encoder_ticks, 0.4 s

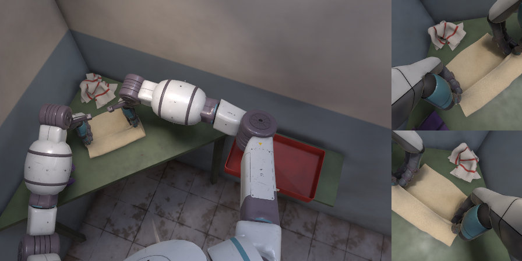R joints 95 33 -75 86 66 -80 43, 784 -87 51, -41 0 -91, 90 14 -41, 0, tips 24 52 151, 31 70 154, 6 70 154. L joints 70 19 -32 87 36 -103 25, 780 110 53, -41 0 -91, -90 13 41, 0, tips 22 -53 151, 30 -68 154, 6 -66 152. Torso joints 454. Base. Camera 111 -87 1286, 40 -16 -90, -38 -92 0
3128,2421,1195,3022,2798,1135,2543,0,24,52,151,31,70,154,6,70,154,2849,2259,1689,3037,2457,871,2333,0,22,-53,151,30,-68,154,6,-66,152,454,0,0,2048

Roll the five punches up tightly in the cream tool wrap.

3135,2391,1199,2950,2829,1120,2499,0,24,68,145,30,56,149,7,64,152,2879,2241,1686,2967,2468,866,2312,0,24,-70,144,29,-55,149,6,-63,151,454,0,0,2048
